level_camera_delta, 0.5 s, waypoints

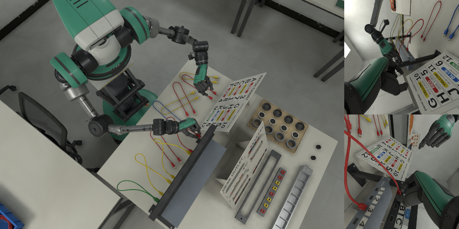R 121 1026 290, 67 59 -45, 57 -1 82, 2, tips 16 34 124, 16 57 126, 6 45 62, -10 43 56, -22 42 50. L 181 990 508, 63 57 -52, 65 -1 76, 15, tips 15 -25 124, 15 -68 126, 7 -43 74, -10 -40 66, -22 -39 60. Base. Camera 1310, 0 93 36, 100 0 0

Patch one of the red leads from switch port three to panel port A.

R504500493500500500498t503536482i507466481m500500500r500499500l501499501 L501501500500499501499t500500500i500500500m500500499r500500500l500500500 B500500500
